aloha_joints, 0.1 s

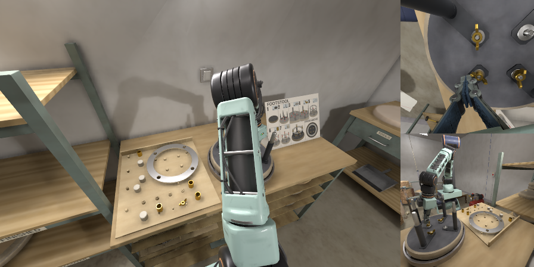R joints 11 43 -31 89 6 55 41, 448 -346 103, -18 -20 -96, 96 17 -22, 0. Torso joints 351. Base. Camera 2 107 681, 75 -25 -61, -31 -95 0
[0.192, 0.753, -0.532, 1.550, 0.102, 0.954, 0.717, 0.00, 0.351, 0.000, 0.000, 0.000]

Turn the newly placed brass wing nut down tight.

[0.137, 0.748, -0.532, 1.565, 0.100, 0.965, 0.767, 0.00, 0.351, 0.000, 0.000, 0.001]
